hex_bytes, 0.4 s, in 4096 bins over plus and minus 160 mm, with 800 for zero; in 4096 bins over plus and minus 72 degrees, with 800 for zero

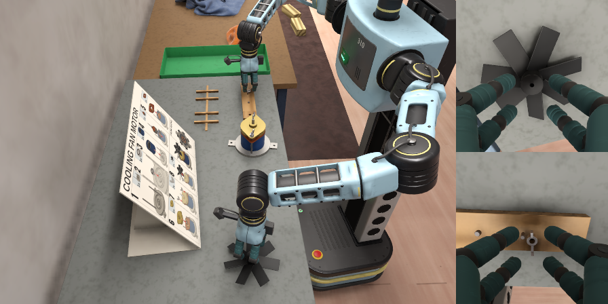R 56 816 1185, 0 100 0, -7 0 100, 24, tips 18 -20 131, 19 20 131, -19 20 131, -19 -20 131. L 34 803 472, 0 100 0, 34 0 94, 32, tips 19 24 131, 19 -24 131, -19 -24 131, -19 24 131. Base. Camera 866, -2 70 71, 100 3 0

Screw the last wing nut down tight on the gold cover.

8057F685A800800800C90800800800800800800800800800800800800800800800800800800B6D800800800800800800800800800800800800800800800
